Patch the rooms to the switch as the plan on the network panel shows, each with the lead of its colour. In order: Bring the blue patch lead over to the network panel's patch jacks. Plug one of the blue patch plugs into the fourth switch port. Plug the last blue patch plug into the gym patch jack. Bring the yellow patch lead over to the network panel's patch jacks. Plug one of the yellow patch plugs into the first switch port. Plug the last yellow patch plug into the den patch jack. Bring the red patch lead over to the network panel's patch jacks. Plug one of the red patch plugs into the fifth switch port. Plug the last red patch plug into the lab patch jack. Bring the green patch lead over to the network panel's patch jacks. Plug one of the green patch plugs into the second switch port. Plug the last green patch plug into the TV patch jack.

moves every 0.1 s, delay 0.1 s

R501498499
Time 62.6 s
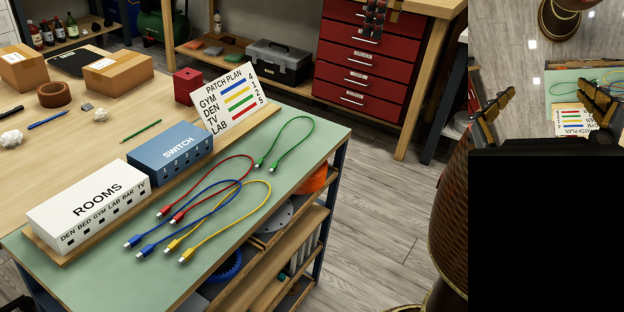C537 R592589498500600500437500422132e631451429

B501502500
B505509500
B510518501
R497499498 B516527501
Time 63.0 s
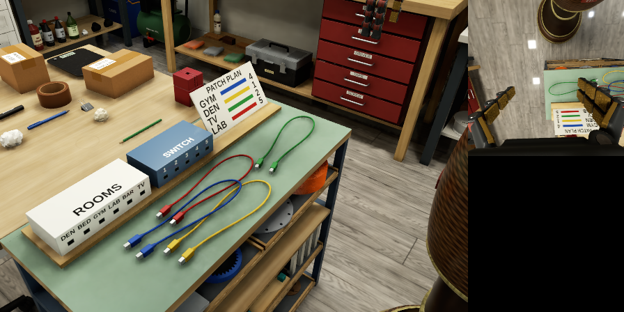C537 R591588498500600500437499422132e630451429

B521535501
B525543501
B529549502
B532555502
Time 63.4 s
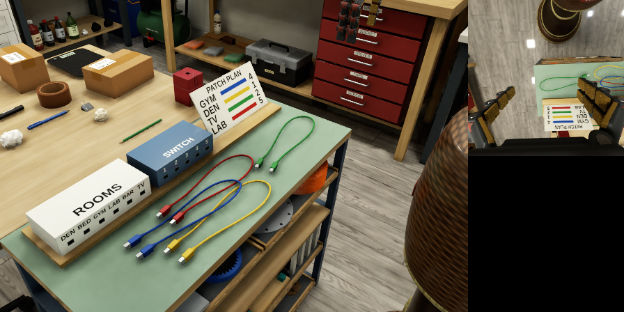C537 R573589491500600500438500422132e614451423

B534559502
B536562502
B537562502
B536562502
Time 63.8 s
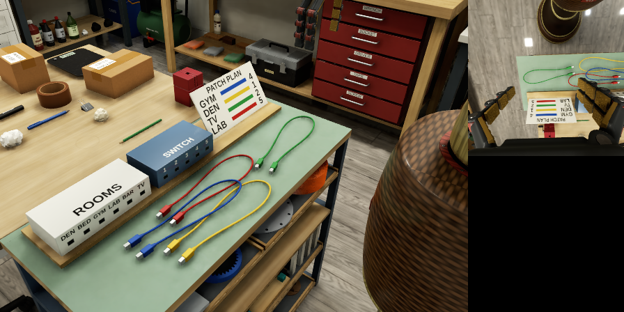C537 R546589480500600500438500421132e589451413

B535560502
B533558502
B531553502
B527547502
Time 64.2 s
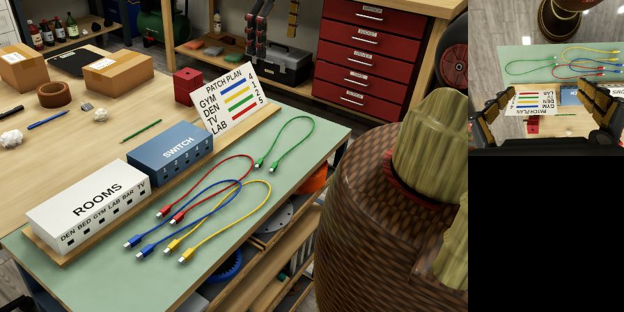C537 R519589469500600500439500421132e562451402

B524540502
B519533501
B514524501
B509515500
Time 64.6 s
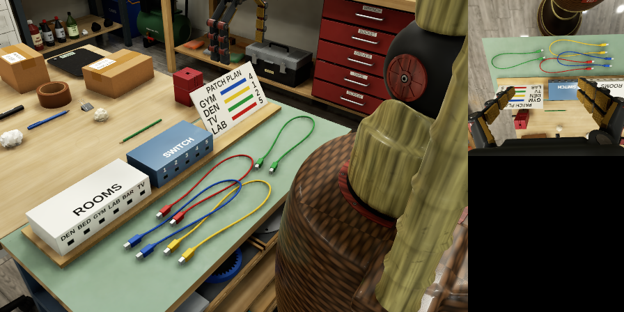C537 R502589462500600500439500421132e544451395

hold
hold
hold
hold
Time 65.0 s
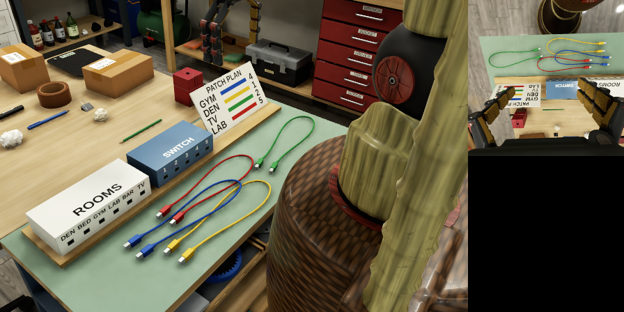C537 R500589462500600500439500421132e540451393

hold
R499504494500501500460
R500509488500502500460
R501518478500503500460
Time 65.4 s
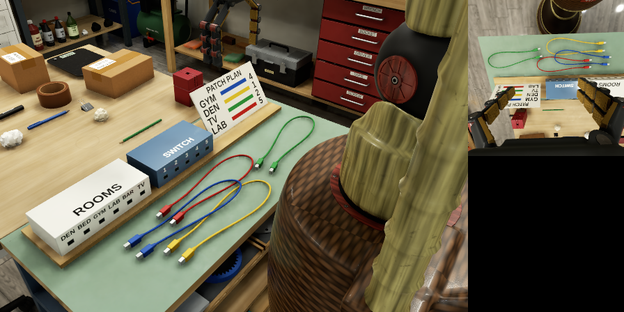C537 R499590460500600500438500421132e539451393

R500524472501504500500
R499529468500504500500
R499527470500504500460
R499520477500503500460
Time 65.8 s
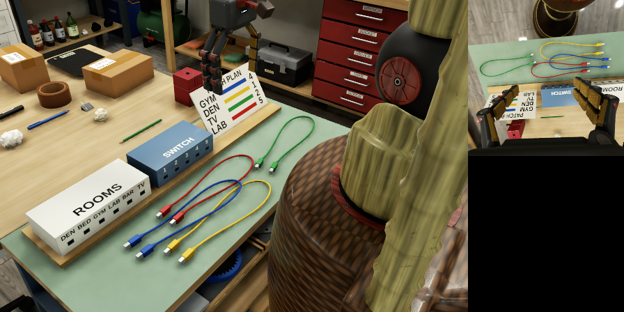C537 R499602448501600500433501425111e537453392

R500512486500502501460
R501504493500501501460
R502500497500501501460
R501498499500500500460
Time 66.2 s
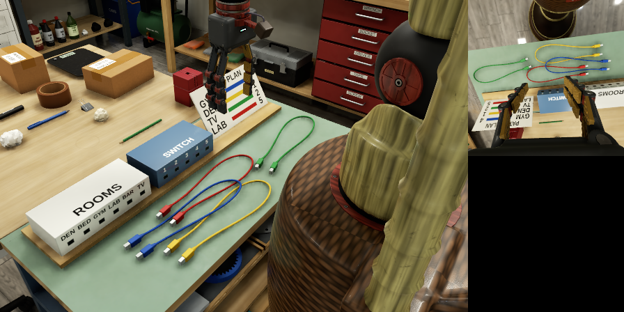C537 R499605444500600501432501427078e536454392

R501499500499500500460
R500499500500500500461
R501499500500500500500
R501498499
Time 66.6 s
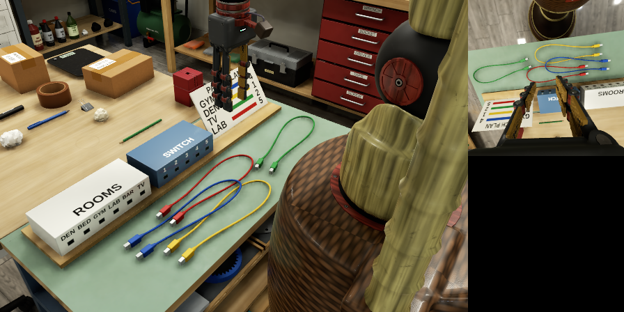C537 R499606444500600500432500427042e536454392

hold
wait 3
R501498499
hold
hold
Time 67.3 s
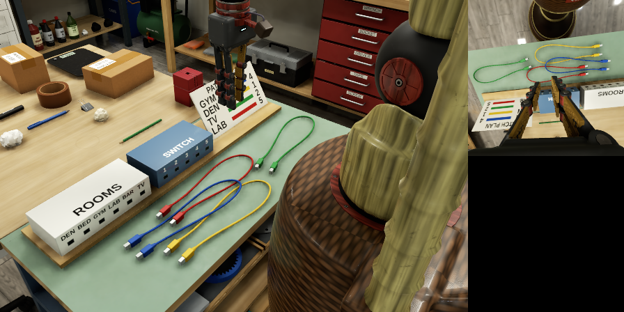C537 R499605444500600500432500427026e536454392

hold
hold
R501502499e499504502
R501507499e499510502
R501514499e499516502
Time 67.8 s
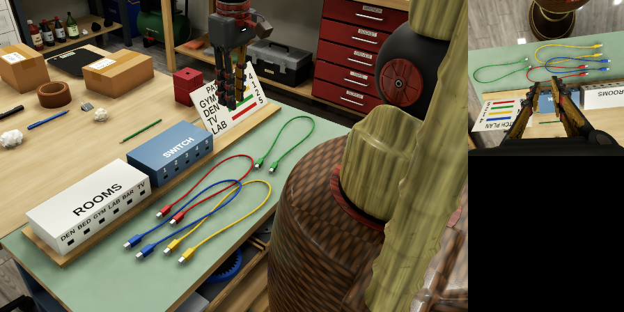C537 R499606444500600500432500427026e536454392

R501519500e498521503
R501525500e497524505
R501524500e497525504
R501523499e498524503
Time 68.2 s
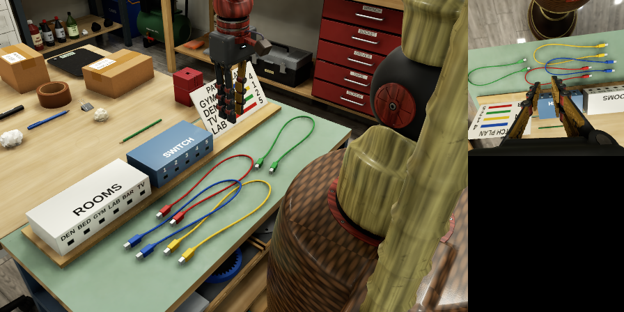C537 R499617444501600500432500427026e535464393

R500520500e498523502
R501519499e499522501
R501519500e499522501
R501520499e499522502
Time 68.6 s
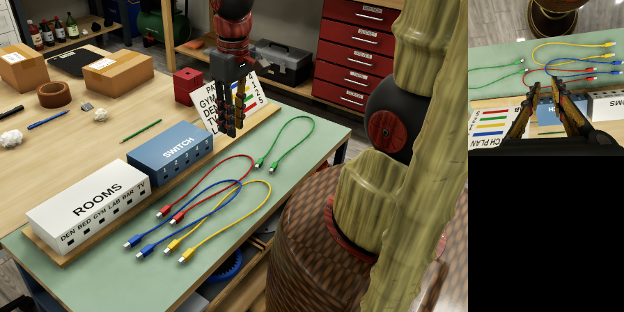C537 R499624444500600500432500427026e535471393

R500519499e498522502
R500519500e498521502
R501519500e499521502
R501519499e499522502
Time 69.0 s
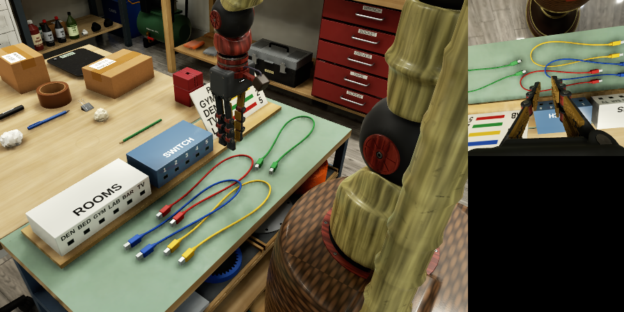C537 R499634444500600500432500427026e535482393

R501519499e499522501
R501519499e499522501
R501519500e499522502
R501518500e499521501
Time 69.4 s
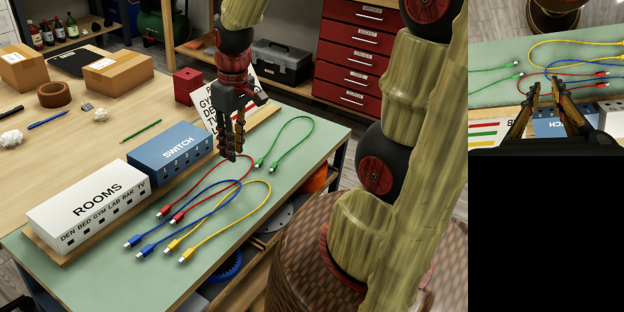C537 R499642444500600500432500427026e535488393

R501514500e501519499
R501508499e501514498
hold
hold
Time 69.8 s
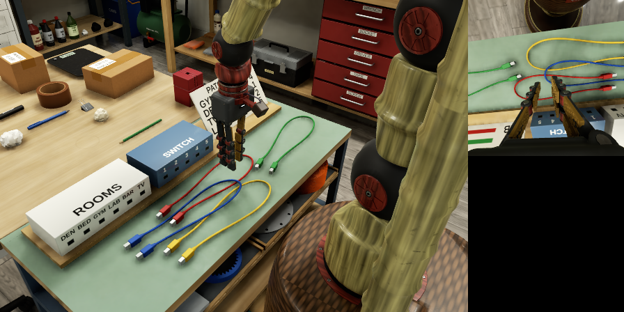C537 R499647444500600500432500427026e536495392

hold
hold
hold
R501505499500500500503
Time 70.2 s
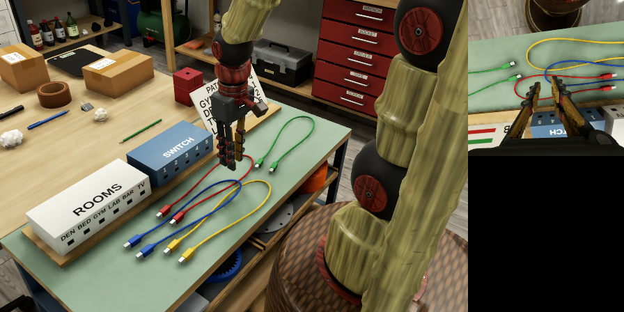C537 R499647444500600500432500427026e536496392

R502511498500500500507
R503521497500499500500
R503526497500499501508
R504526497
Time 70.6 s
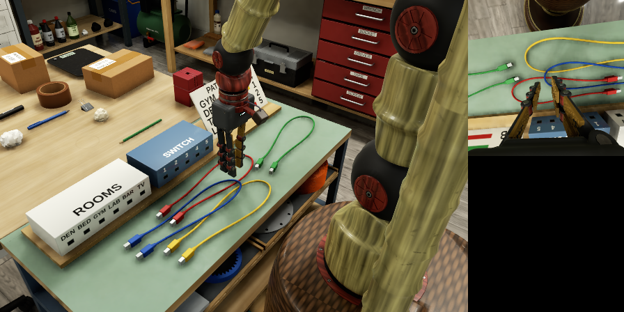C537 R500655443500600500432500426030e533499397

R503520498
R502512498
R501506499
hold
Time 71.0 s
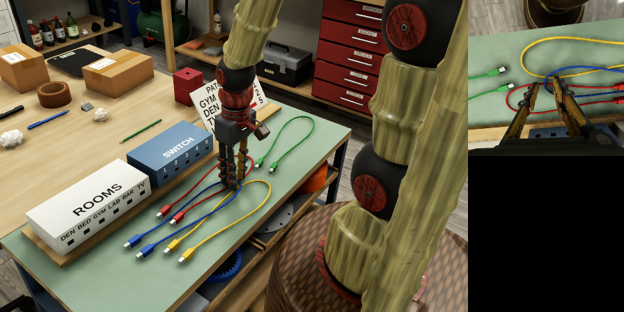C537 R500661443500600500432500426034e531502400

hold
R500502499500500500466
hold
hold
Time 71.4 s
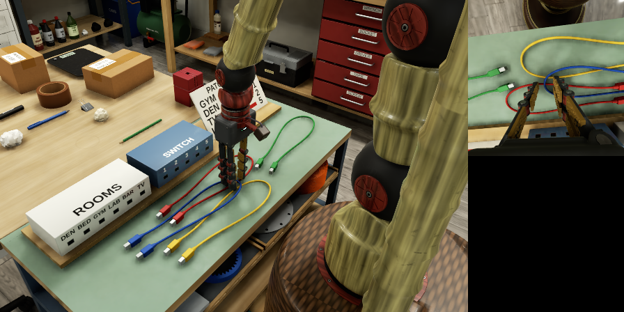C537 R500661443500600500432500426034e531502400

hold
hold
hold
hold
R501501499
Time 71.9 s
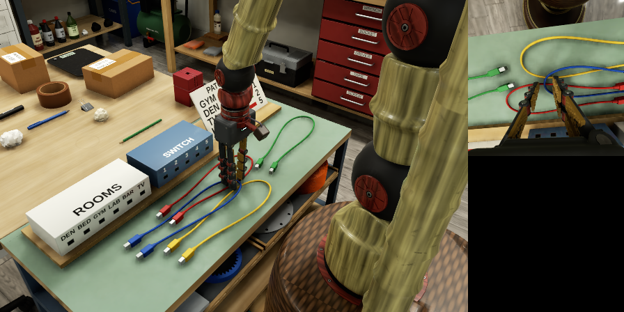C537 R500661443500600500432500426028e531502400

hold
hold
hold
hold
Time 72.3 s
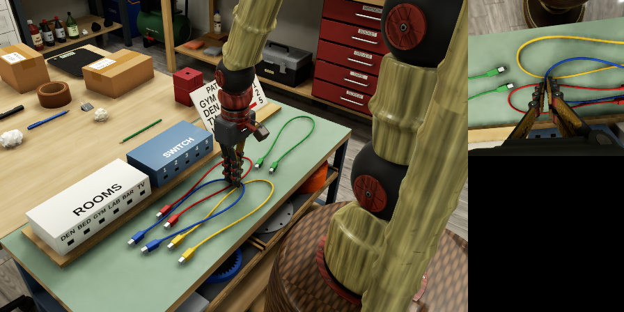C537 R500662443500600500432500426004e531502401

hold
hold
hold
hold
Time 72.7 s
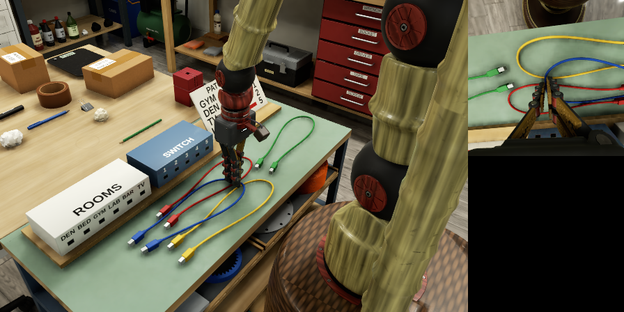C537 R500662443500600500432500426004e531502400

R500492498
R498484496
R494470493
R490460490
R486450486
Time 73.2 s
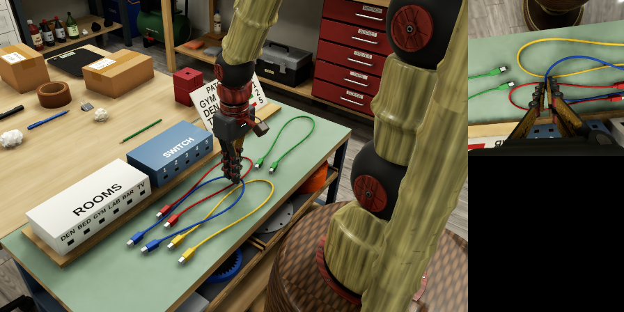C537 R499656441500600500432500426004e533499396

R483447481
R479445478
R476445476
R474446474
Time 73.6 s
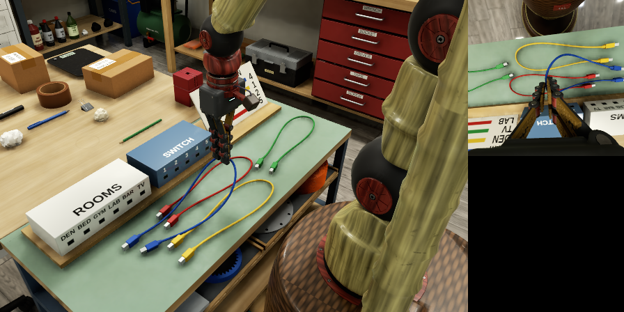C537 R492635434500600501432501426004e541491380

R473448472
R470452468
R466456465
R464460463
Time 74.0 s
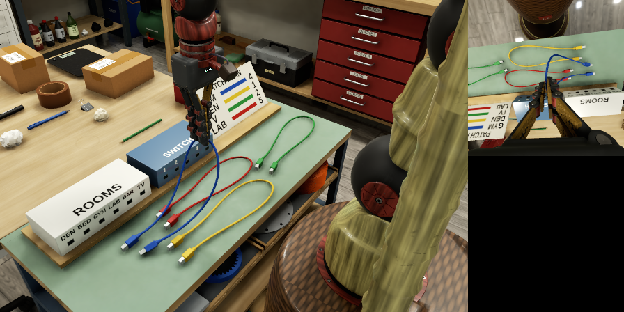C537 R481615423500600501432501426004e548486369

R463462462
R463466462
R463471461
R463476461
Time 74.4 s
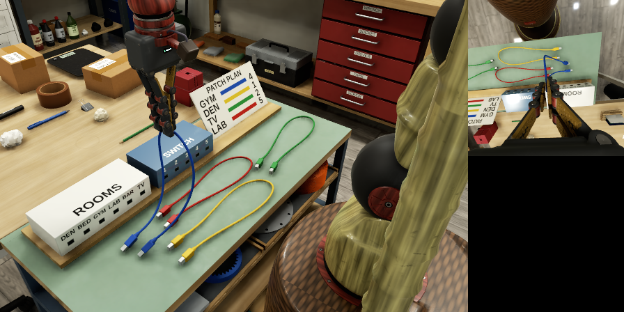C537 R465598405501600501432501426004e549484365

R464479462
R468477467
R474472474
R484465483
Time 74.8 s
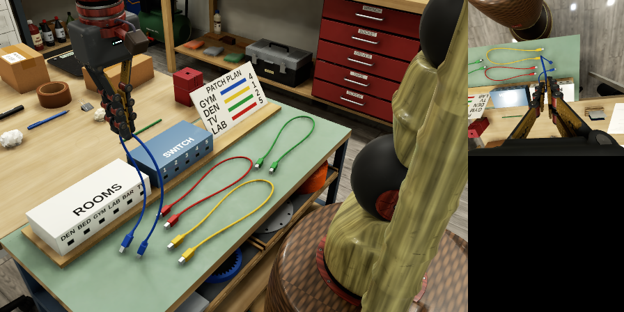C537 R452591392501600501432501426004e545484364

R493459492
R497460500500498500500
R496463505500495500500
R492466510500491500500
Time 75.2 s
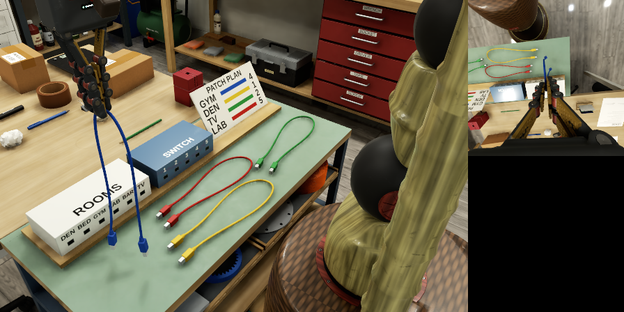C537 R447576388500600500433500426004e546483363

R488468514500488500500
R484477518500484500500
R481489522500480500500
R477497527500476500500
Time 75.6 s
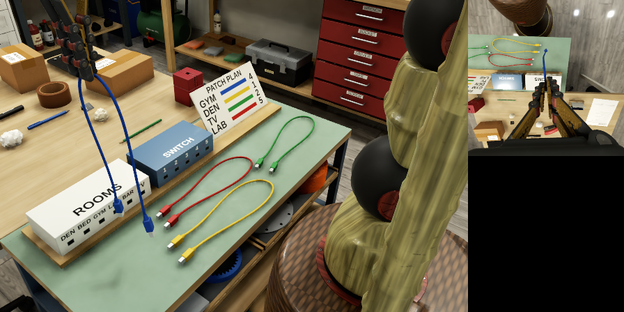C537 R442564393500600500446500416004e542483365

R474499531501473500500
R469499535501468501500
R466498538501465501500
R465499540501463501500
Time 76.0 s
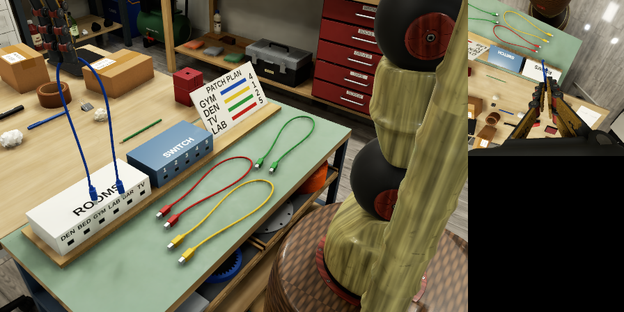C537 R430563405501600500482500402004e529486371

R465499540501464501500
R468499537501466501500
R471498533501470501500
R476498528501474501500
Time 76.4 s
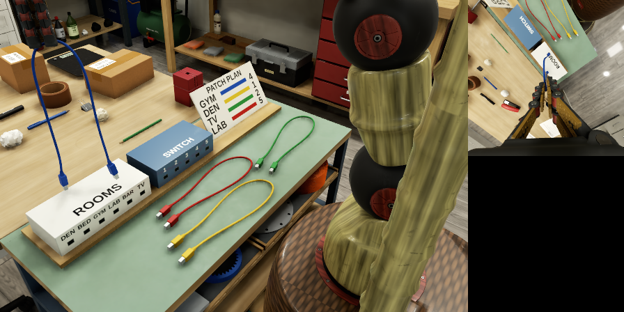C537 R415563421500600500532500405004e512493380

R480498524501477501500
R484498520501481501500
R487500516501485501500
R491505511501490501500
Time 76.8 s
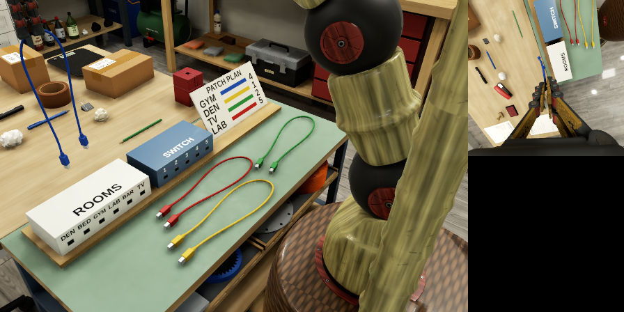C537 R406563431500600500561501421004e502500387

R495510507500493500500
R499508503
hold
hold
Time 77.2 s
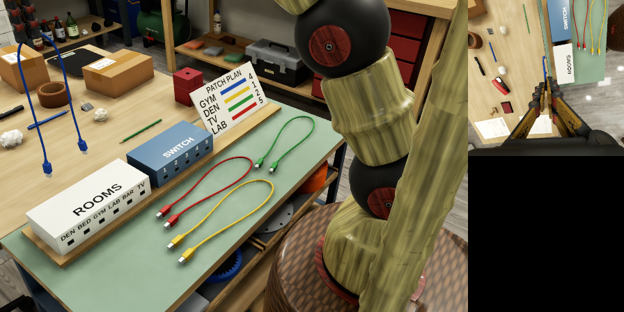C537 R402567435500600500570501429004e498503390

hold
hold
hold
R502498501
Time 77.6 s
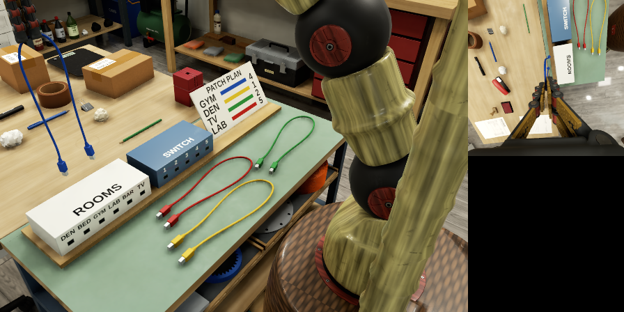C537 R402567434499600501570501428004e498503389

hold
hold
hold
hold
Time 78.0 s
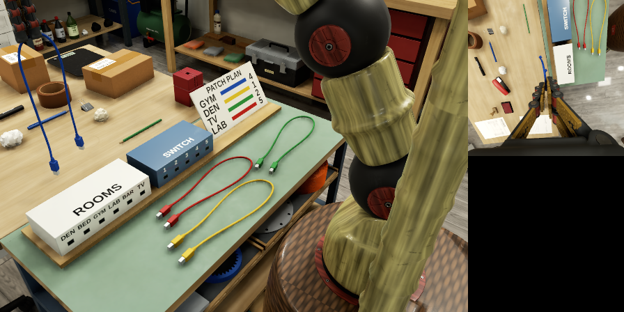C537 R402566435499600501570501428004e498503390

hold
hold
R502499500
R502504501
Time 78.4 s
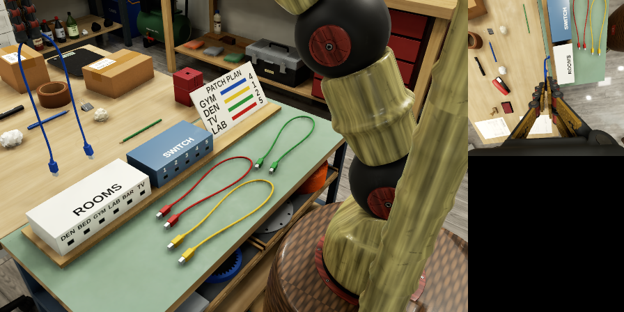C537 R402567435499600501570501428004e498503390

R501511501
R501522501
R500530501
R502534500
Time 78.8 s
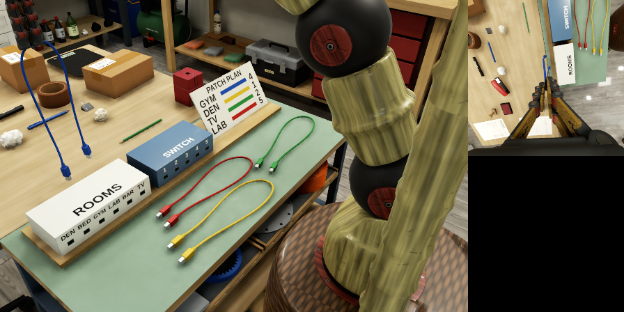C537 R402572435500600501570501428004e498504390

R506532497
R517524488
R527515479
R536506472
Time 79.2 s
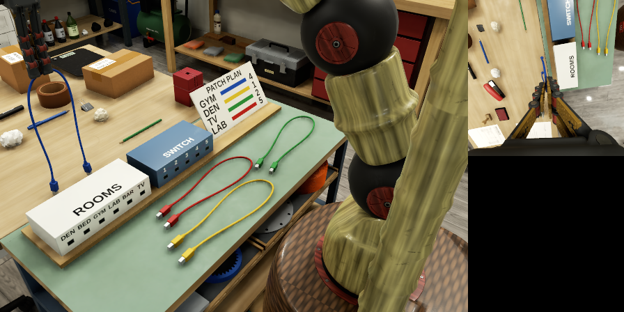C537 R404586433500600500570501428004e500503389

R541504468
R542507467
R542512467
R542517467
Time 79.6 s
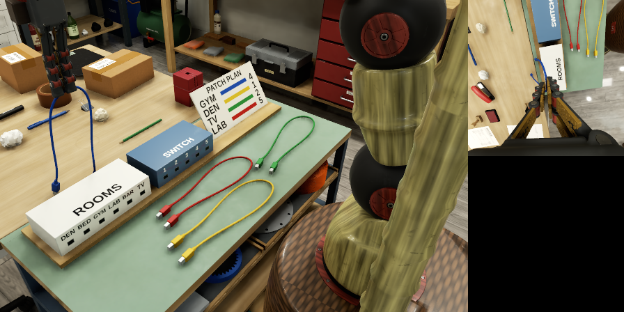C537 R422590419499600501570502428004e518492378

R542520467499500499500
R542526468
R540530470
R536536472
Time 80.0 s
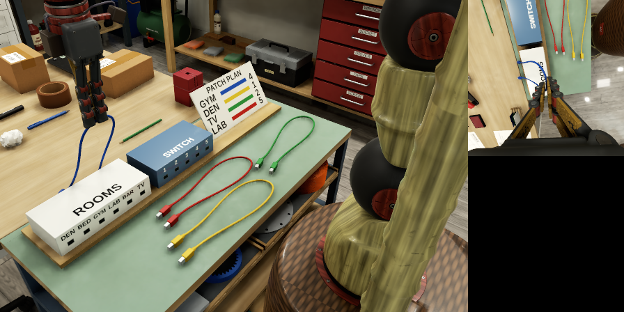C537 R437598408499600501570501428004e528489372

R533540474
R529543477
R526543480
R521543484
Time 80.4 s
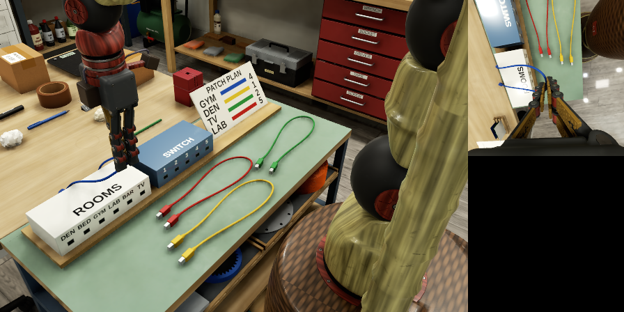C537 R450615397500600501570501428004e534489369

R517543488
R513541491
R510538493
R508533495
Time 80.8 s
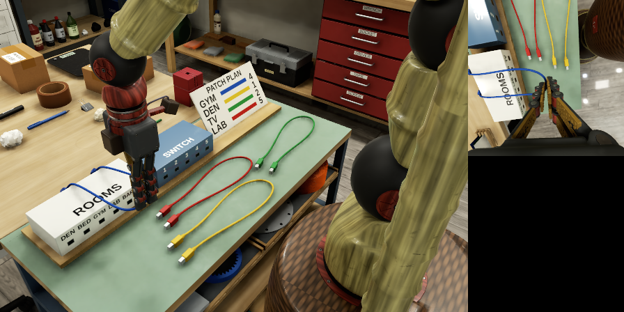C537 R457633391500600501570500428004e529492369

R505527497
R504519499
R502512499
hold
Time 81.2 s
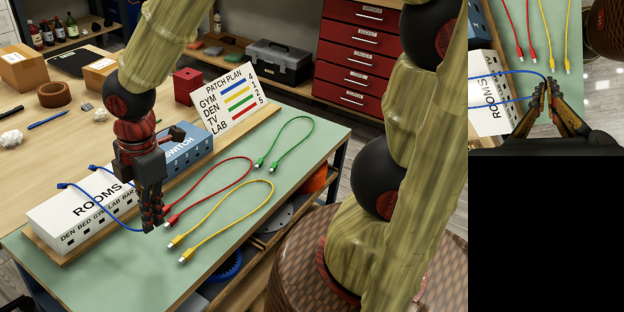C537 R459646390500600500570500428004e522496371

R501500500
hold
hold
hold
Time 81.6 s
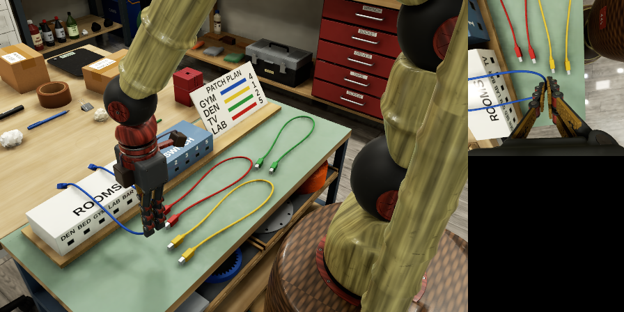C537 R459647390500600501570501428004e522496371

R501498500500500500518
hold
hold
hold
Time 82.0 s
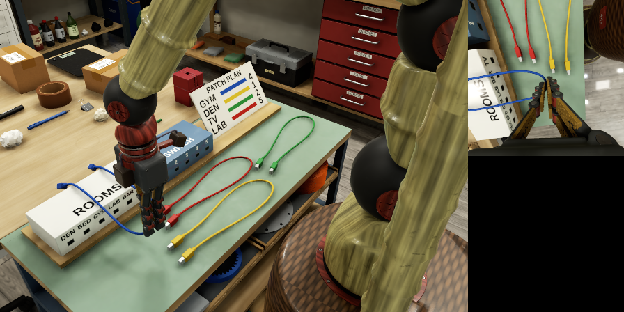C537 R459647390500600501570501428004e522496371

hold
hold
hold
hold
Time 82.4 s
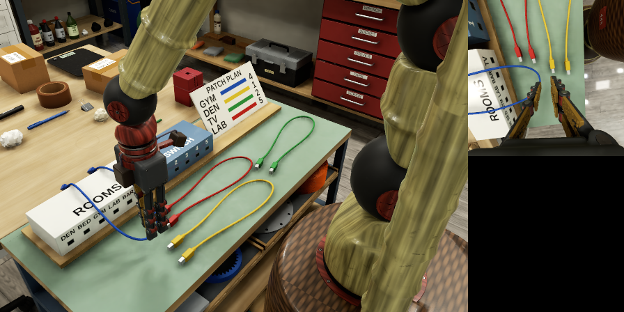C537 R459647390500600501570500428022e522496371

hold
R502492500
R502485500500501500522
R498477506500505499500
